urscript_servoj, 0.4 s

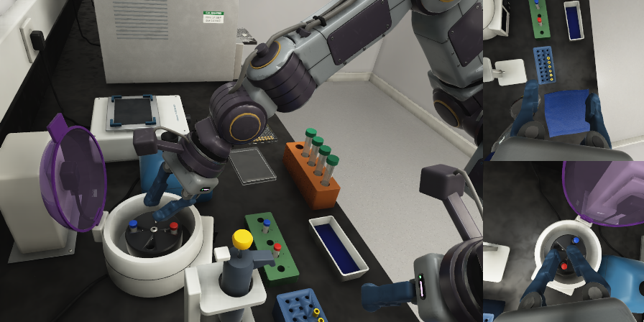R joints 137 -2 5 91 5 -11 153, 555 -196 151, 58 -1 -82, 40 -87 29, 11. L joints 142 25 54 111 31 -48 81, 331 45 219, -15 -39 -91, -93 37 -1, 72. Torso joints 520. Camera 565 156 498, -27 -75 -60, -96 26 10
servoj([2.3990, -0.0361, 0.0801, 1.5919, 0.0821, -0.1922, 2.6662]) # right
rq_move(218) # right
servoj([2.4859, 0.4286, 0.9372, 1.9290, 0.5386, -0.8405, 1.4210]) # left
rq_move(0) # left
set_torso([0.520])

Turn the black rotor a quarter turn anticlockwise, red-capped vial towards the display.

servoj([2.7198, 0.0012, 0.0542, 1.9231, 0.0550, -0.1900, 2.6478]) # right
rq_move(30) # right
servoj([2.4875, 0.4283, 0.9379, 1.9284, 0.5394, -0.8419, 1.4217]) # left
